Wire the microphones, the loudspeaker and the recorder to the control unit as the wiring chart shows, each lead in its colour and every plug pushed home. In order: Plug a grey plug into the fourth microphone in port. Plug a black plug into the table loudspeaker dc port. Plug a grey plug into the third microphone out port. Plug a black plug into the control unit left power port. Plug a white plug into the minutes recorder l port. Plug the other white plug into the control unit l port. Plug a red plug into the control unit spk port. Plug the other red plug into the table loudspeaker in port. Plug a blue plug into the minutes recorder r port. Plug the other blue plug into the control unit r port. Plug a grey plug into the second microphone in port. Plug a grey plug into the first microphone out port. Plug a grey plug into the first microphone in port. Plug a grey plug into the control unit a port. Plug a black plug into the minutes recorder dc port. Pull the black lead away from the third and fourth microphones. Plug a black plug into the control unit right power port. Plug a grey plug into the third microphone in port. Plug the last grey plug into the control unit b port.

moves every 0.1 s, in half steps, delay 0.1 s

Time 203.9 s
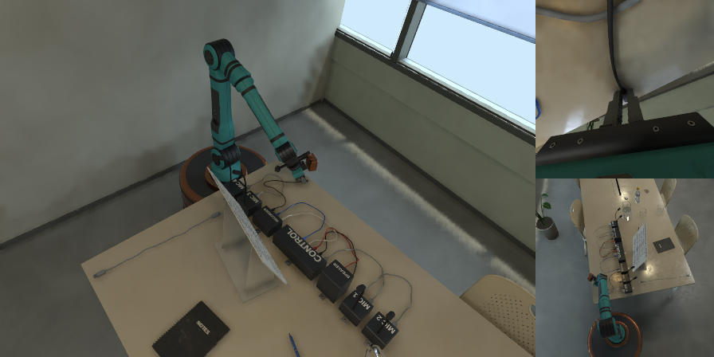C544 R568787546549587509482500598010

R516414477498524500500
R530430454500544500500
R540454441500558500500
R543468434500562500500
R543474434498564498500
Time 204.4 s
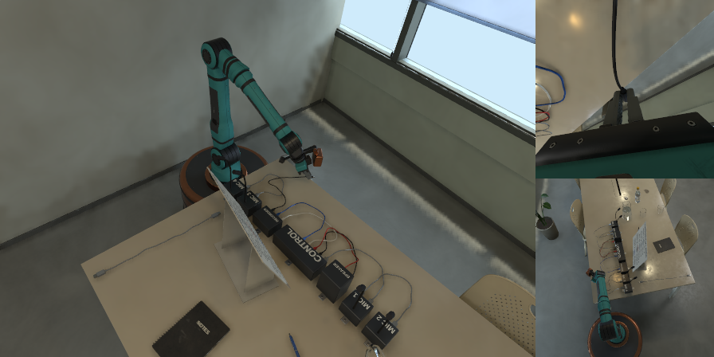C544 R574773537549587496510499599010

R543476435498564498500
R541476436498566499500
R540476436497566499500
R537478435498564501500
R531480437497564499500
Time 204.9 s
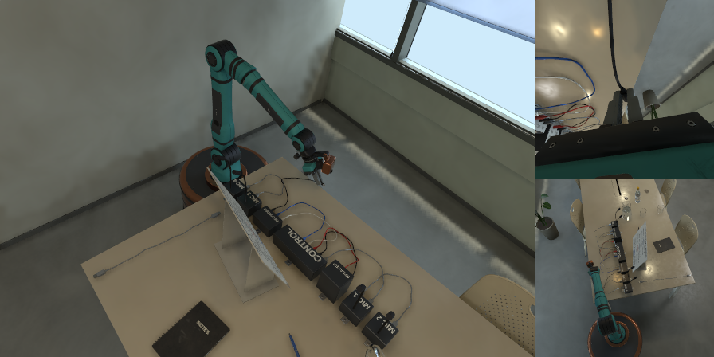C544 R584769522541587472558499581010

R525486437497564500500
R519490440497566500500
R512494439500564500500
R507498440500564500500
R503498443500564500500
